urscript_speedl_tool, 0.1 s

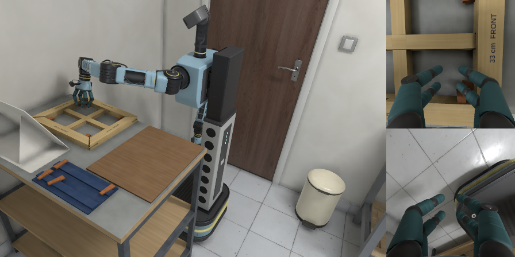R 126 1261 1702, 0 100 0, 44 0 -90, 20, tips 19 -18 131, 19 18 131, -19 18 131, -19 -18 131. L -552 747 1365, -12 95 -28, -86 5 51, 27, tips 19 22 131, 19 -22 131, -19 -27 131, -19 20 131. Base. Camera 1634, 4 53 85, 100 -8 0

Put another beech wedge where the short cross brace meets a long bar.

speedl(in_tool([0.000, 0.000, 0.000, 0.00, 0.00, 0.00]), a=5) # right
rq_move(210) # right
set_thumb([0.000, 0.000, 0.000]) # right
set_index([0.000, 0.000, 0.000]) # right
set_middle([0.000, 0.000, 0.000]) # right
set_ring([0.000, 0.000, 0.000]) # right
speedl(in_tool([0.029, 0.010, -0.044, 0.00, 0.00, 0.00]), a=5) # left
rq_move(193) # left
set_thumb([0.000, 0.000, 0.000]) # left
set_index([0.000, 0.000, 0.000]) # left
set_middle([0.000, 0.000, 0.000]) # left
set_ring([0.000, 0.000, 0.000]) # left
set_base([0.000, 0.000, 0.00])
